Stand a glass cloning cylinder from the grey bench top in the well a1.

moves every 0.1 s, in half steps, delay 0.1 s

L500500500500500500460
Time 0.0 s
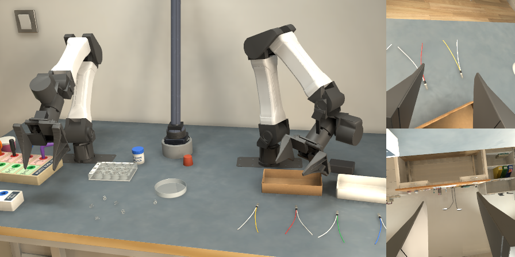C522 R391633538489552415599500488075 L553636527441556442424486564075

L492500499497510493460
L478500495492528481460
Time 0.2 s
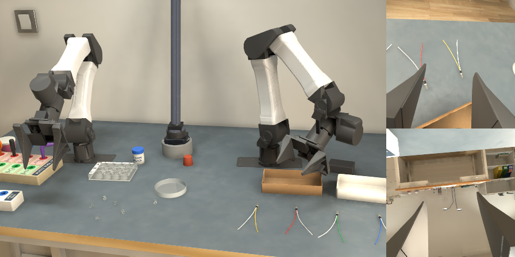C522 R391633538489552415599500488075 L553636527441556442424486564059

L461498493485552463478
L444498488477574446500
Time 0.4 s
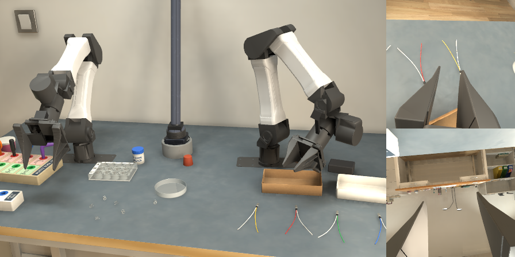C522 R391633538489552415599500488075 L552636526440556443427488567026

L433498487466596432500
L420504490457612424500
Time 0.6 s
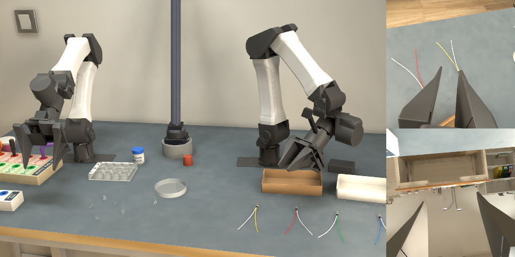C522 R391633538489552415599500488075 L546634524436561452442503581026

L411510495449628421500
L405514497444638422500
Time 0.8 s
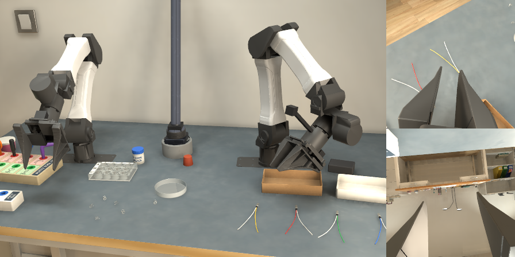C522 R391633538489552415599500488075 L541634523435565460460516590026

L403516501440644423500
L404518503438648427500
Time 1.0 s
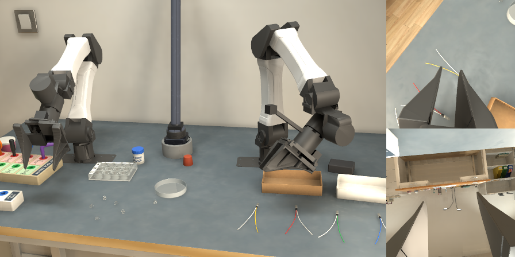C522 R391633538489552415599500488075 L533633522436571471493533594026

L404520506435652432500
L404522506436654436500
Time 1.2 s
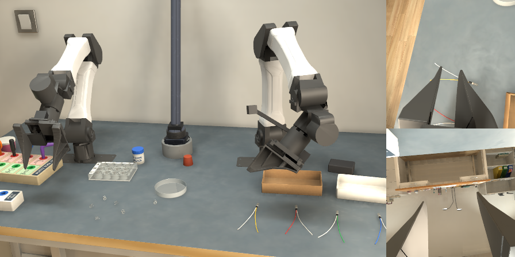C522 R391633538489552415599500488075 L525633521439577481530544584026

L407526506435654442500
L407528506435654445500
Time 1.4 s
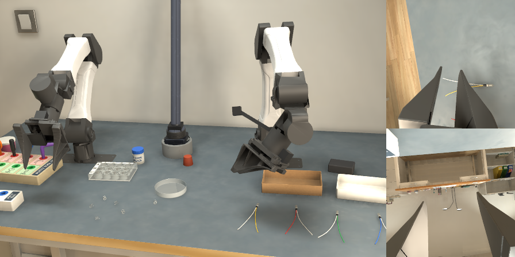C522 R391633538489552415599500488075 L514634521446583491568550553026

L410528506434654448500
L411526505437654451500
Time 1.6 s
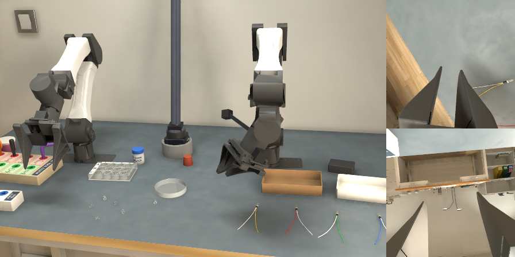C522 R391633538489552415599500488075 L505635522452588495586548518026

L414526502438652452500
L415526500441650453500
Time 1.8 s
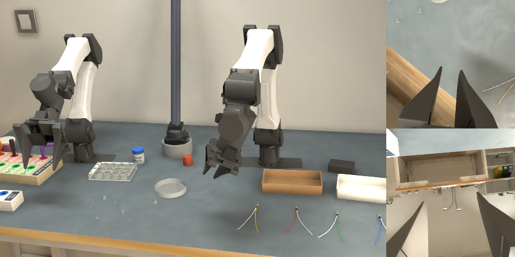C522 R391633538489552415599500488075 L499636523457590497590542490026

L415528500442648454500
L415530500445648454500
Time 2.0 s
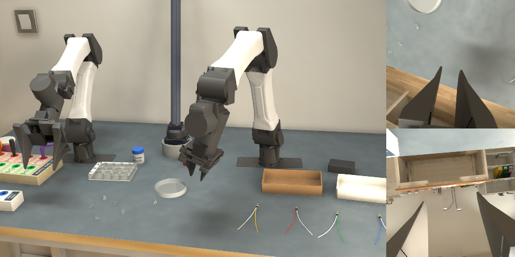C522 R391633538489552415599500488075 L489637523466594497581528448026

L418530500449646453500
L419530496451644452500
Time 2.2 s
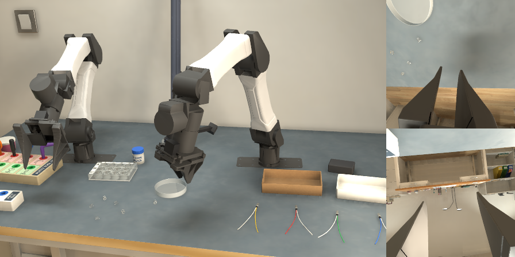C522 R391633538489552415599500488075 L483639524471596496567517427026

L422530496453640451500
L424528495454638450500
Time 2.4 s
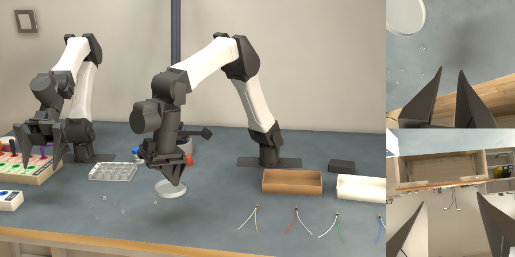C522 R391633538489552415599500488075 L475641525478597494541503409026

L425528496457636447500
L425526496459634443500
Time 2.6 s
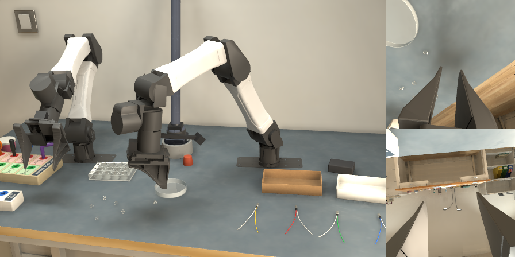C522 R391633538489552415599500488075 L467643527486598488504489401026

L425528496461632442500
L429528495464628439500
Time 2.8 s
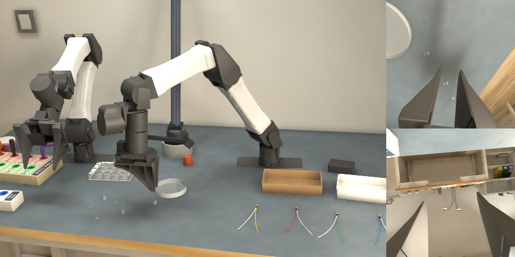C522 R391633538489552415599500488075 L461645528492598482474481405026

L435528496467620437500
L442524495468612438500
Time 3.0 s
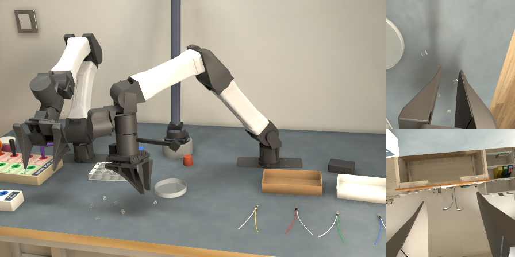C522 R391633538489552415599500488075 L457647529497598478453479414026

L448520493472602440500
L457518494476590445500
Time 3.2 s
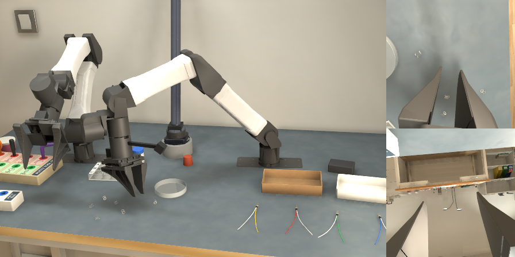C522 R391633538489552415599500488075 L452649530503596472432481429026

L464514493480578450500
L468512492482566455500
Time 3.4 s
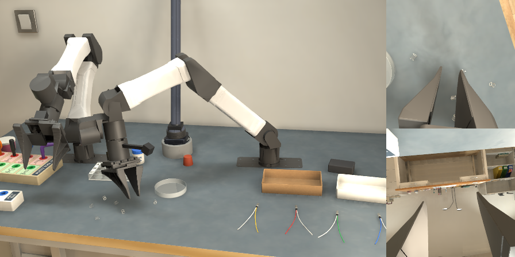C522 R391633538489552415599500488075 L449650530507594467418487445026

L475512495484556461500
L479510494486544467500
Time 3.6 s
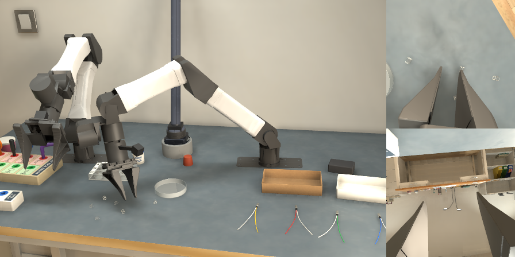C522 R391633538489552415599500488075 L447651531510592462410493457026

L483508495490534475500
hold
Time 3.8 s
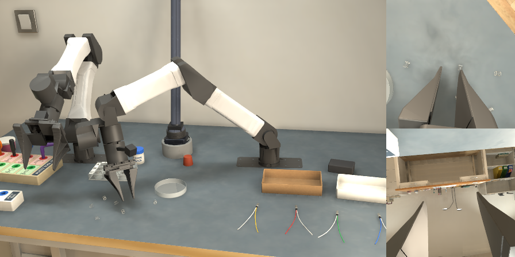C522 R391633538489552415599500488075 L446652531512590459406497466026

hold
hold
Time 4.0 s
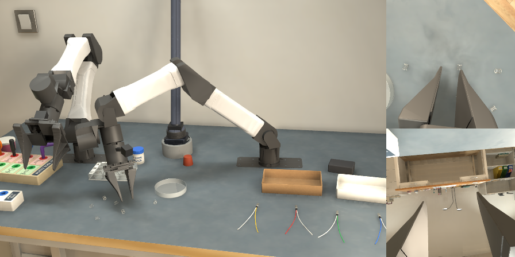C522 R391633538489552415599500488075 L446652530513590458404500470026

L493504495
L490496488499504506500
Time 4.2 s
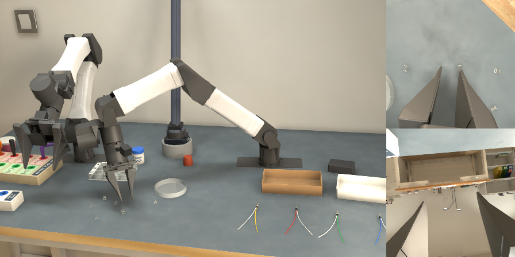C522 R391633538489552415599500488075 L446652530513589457404501472026

L485494479501504514500
L483524475504504515500
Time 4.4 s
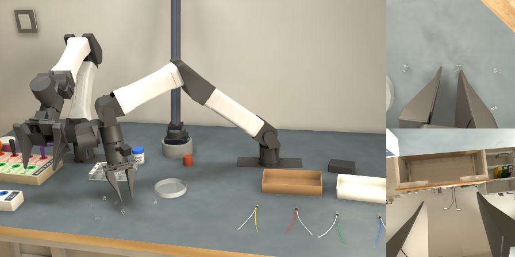C522 R391633538489552415599500488075 L446651530513589457404500472026

L484558477508504509500
L488564479507504505500
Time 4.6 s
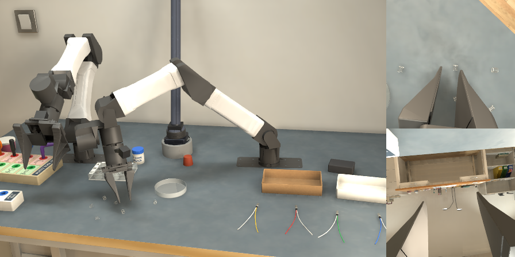C522 R391633538489552415599500488075 L445654528510590457404498473026

L486556483
hold
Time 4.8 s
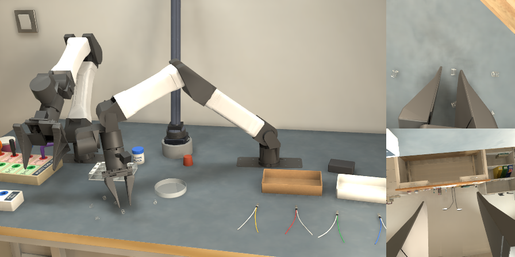C522 R391633538489552415599500488075 L444655527509590458404496472026

hold
L500542500506504495500
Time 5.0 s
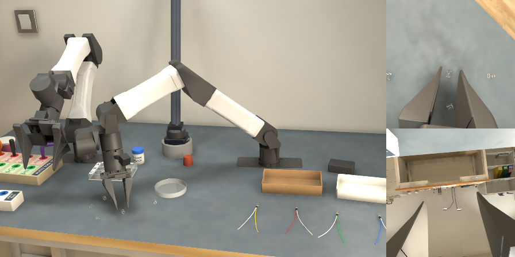C522 R391633538489552415599500488075 L443656526507590457404494473026

hold
L504530502
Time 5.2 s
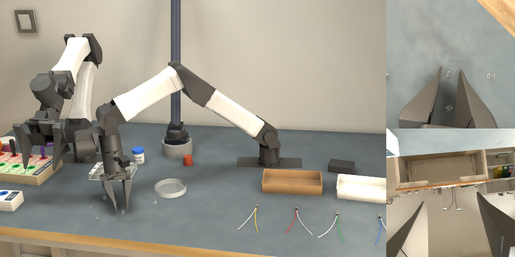C522 R391633538489552415599500488075 L442657526507590457404494473026

L503506507507506499500
L504488512508506501500
L510512515512508496500
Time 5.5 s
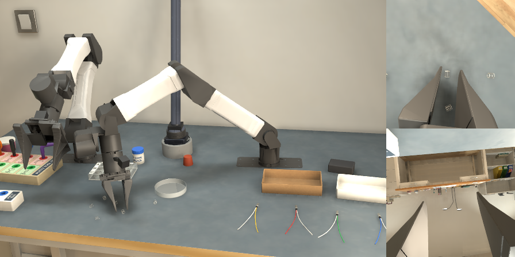C522 R391633538489552415599500488075 L442657526506590458404494474026

L513538516512506490500
L513544513511504488500
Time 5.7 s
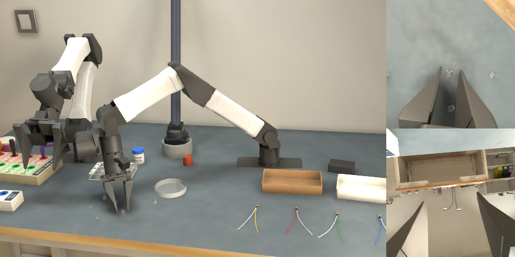C522 R391633538489552415599500488075 L443658527507591459403496474026

L513546510508504488500
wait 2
L499502511502504499500
L487472513498506507500
L489488514500506503500
L496516514500504497500
L499526514502504493500
L499530514
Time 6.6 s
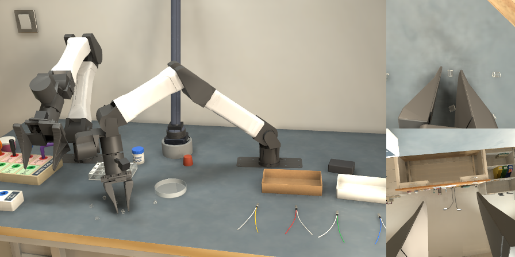C522 R391633538489552415599500488075 L442658527507591459403496475026

hold
L500530510502504493500
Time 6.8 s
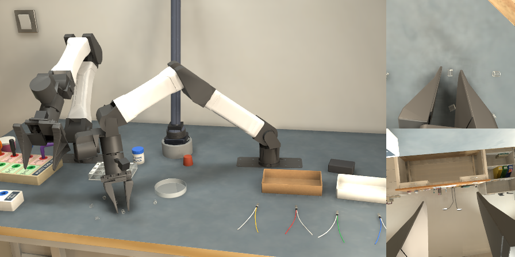C522 R391633538489552415599500488075 L442659528507591459403496476026

hold
hold
L500530510502504493497
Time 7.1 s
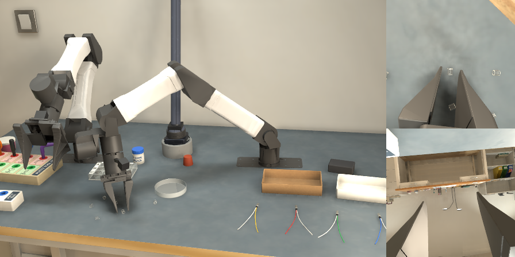C522 R391633538489552415599500488075 L442659528507591459403496476026

hold
L502530509502504493497
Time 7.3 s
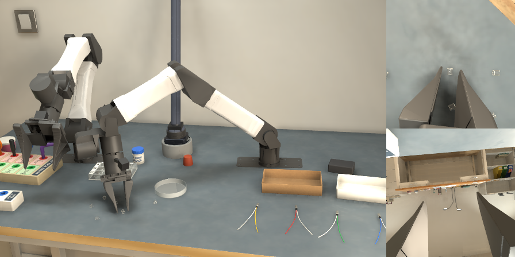C522 R391633538489552415599500488075 L442659528507591459403496476023

hold
L502530509502504493497
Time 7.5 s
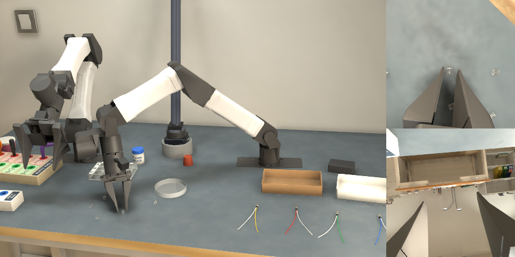C522 R391633538489552415599500488075 L442659528506591459403496476020

hold
L505530509504502492497
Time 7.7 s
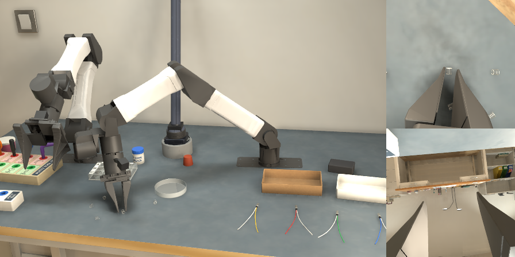C522 R391633538489552415599500488075 L442659528506591459403496476017

hold
L505530509504502492497
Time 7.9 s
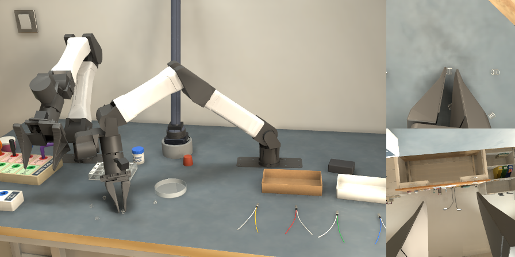C522 R391633538489552415599500488075 L442659528506591459403496476014

hold
L505528509504502492497
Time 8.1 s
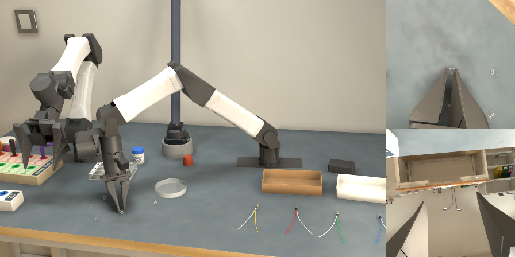C522 R391633538489552415599500488075 L442659528506591459403496476011

hold
hold
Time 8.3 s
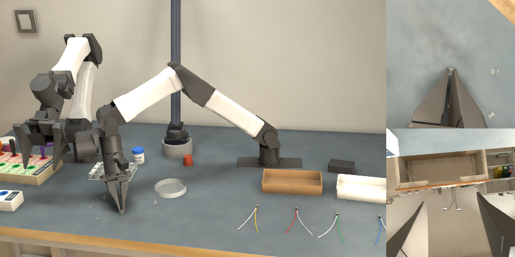C522 R391633538489552415599500488075 L441659528506591459403496476008

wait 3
L502488506509492514500
L499450508515482534500
L491426533527476553500
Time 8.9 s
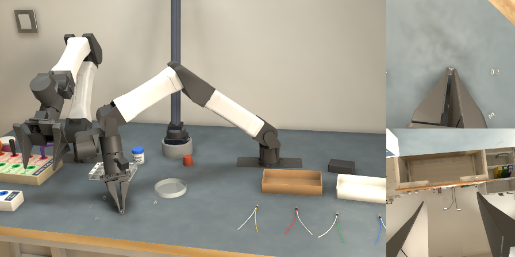C522 R391633538489552415599500488075 L442658527506591459403495475008

L477408567539474567500
L461396598548474575500
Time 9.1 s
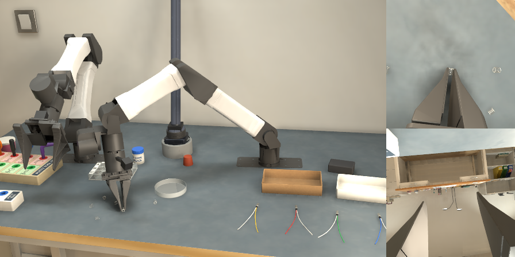C522 R391633538489552415599500488075 L442655530499594465406487469008

L448400627556476578500
L443424655565480571500
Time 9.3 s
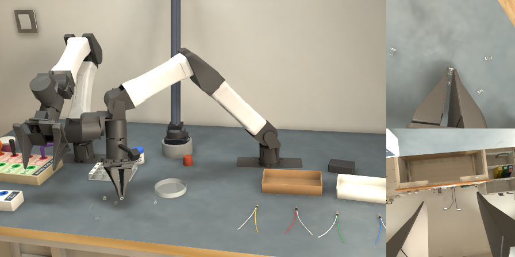C522 R391633538489552415599500488075 L441648534487595471409477464008

L439446678573488562500
L434464695580494551500
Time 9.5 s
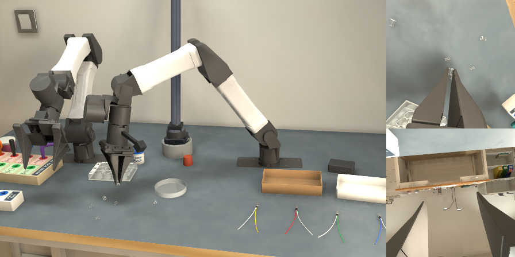C522 R391633538489552415599500488075 L437642545470594485417466456008

L432472699585496544500
L427486693586496536500
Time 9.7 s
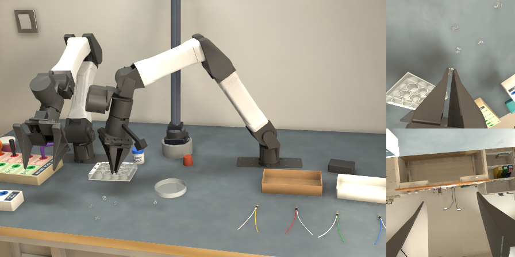C522 R391633538489552415599500488075 L432641558461592500420466451008

L424498683587498528500
L430504668585498519500
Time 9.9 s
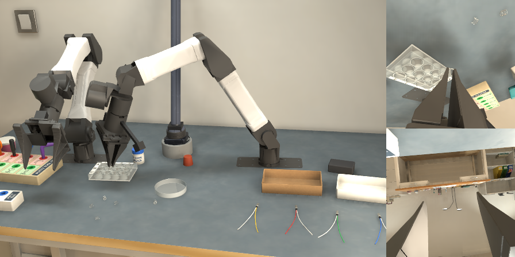C522 R391633538489552415599500488075 L429641566456589512422469446008

L439510647581498511500
L451518614575496504500
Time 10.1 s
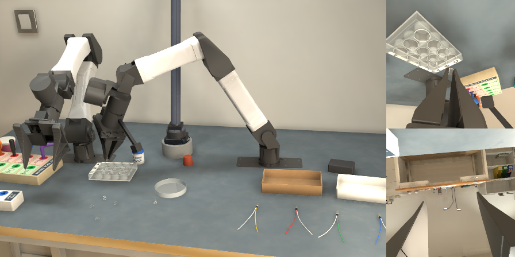C522 R391633538489552415599500488075 L425640577452583527423474441008

L459522580566494498500
L467514555553492498500
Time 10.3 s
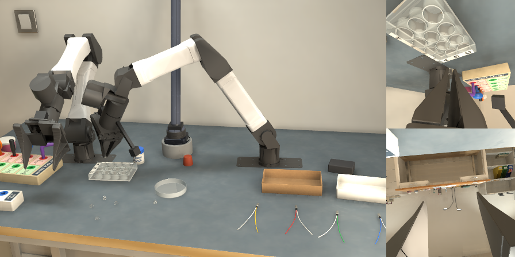C522 R391633538489552415599500488075 L422642584451578539424484438008

L472504538541494500500
L477496526530496502500
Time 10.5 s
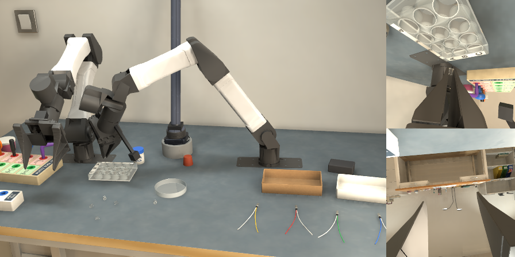C522 R391633538489552415599500488075 L421644588452574548425493435008

hold
L482498507
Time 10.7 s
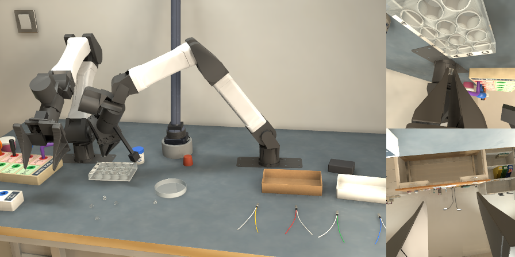C522 R391633538489552415599500488075 L420644590452572551425496434008

hold
L486506501
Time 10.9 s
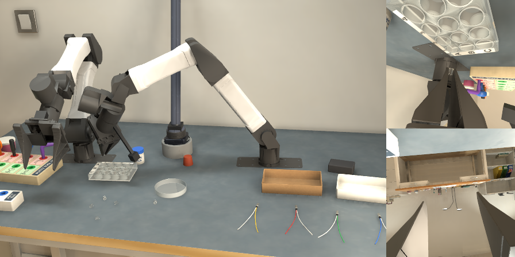C522 R391633538489552415599500488075 L420643590452570552425497434008

L492522509504498499500
L495540517502498496500
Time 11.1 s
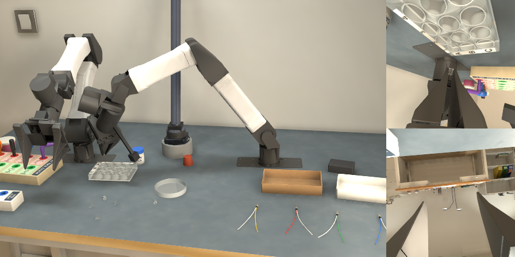C522 R391633538489552415599500488075 L420643591451570552425497434008

L496554521
L499570521501496494500
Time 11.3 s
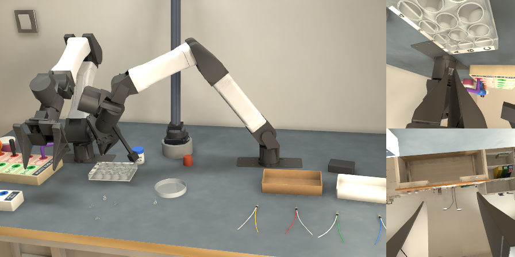C522 R391633538489552415599500488075 L419643591450569552425496434008

L500574523
L498568520
